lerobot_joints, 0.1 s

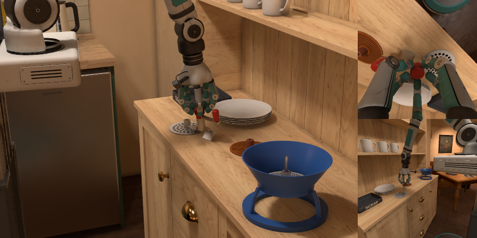R joints -16 38 119 6 15 -71, 513 141 93, 12 6 -99, 13 99 8, 36, tips 0 -26 146, 25 -8 147, 16 21 146, -15 20 147, -24 -8 147. Torso joints 860. Base. Camera 162 -1490 666, 16 93 -34, 98 -18 -3
{"j1.pos": -16.4, "j2.pos": 37.9, "j3.pos": 119.2, "j4.pos": 5.8, "j5.pos": 15.4, "j6.pos": -71.4, "grip.pos": 23, "thumb_x.pos": 0.0, "thumb_y.pos": -25.6, "thumb_z.pos": 146.4, "index_x.pos": 24.6, "index_y.pos": -7.6, "index_z.pos": 146.5, "middle_x.pos": 15.8, "middle_y.pos": 21.2, "middle_z.pos": 146.4, "ring_x.pos": -15.0, "ring_y.pos": 20.5, "ring_z.pos": 146.5, "little_x.pos": -24.0, "little_y.pos": -8.0, "little_z.pos": 146.6, "t1.pos": 859.7, "forward.pos": 0.0, "left.pos": 0.0, "turn_left.pos": 0.0}

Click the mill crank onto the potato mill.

{"j1.pos": -16.4, "j2.pos": 39.0, "j3.pos": 118.9, "j4.pos": 6.1, "j5.pos": 14.6, "j6.pos": -71.7, "grip.pos": 18, "thumb_x.pos": 0.0, "thumb_y.pos": -21.6, "thumb_z.pos": 146.4, "index_x.pos": 19.6, "index_y.pos": -6.6, "index_z.pos": 146.5, "middle_x.pos": 12.8, "middle_y.pos": 18.1, "middle_z.pos": 146.4, "ring_x.pos": -12.1, "ring_y.pos": 16.5, "ring_z.pos": 146.5, "little_x.pos": -19.0, "little_y.pos": -6.0, "little_z.pos": 146.6, "t1.pos": 859.7, "forward.pos": 0.0, "left.pos": -0.1, "turn_left.pos": 0.0}
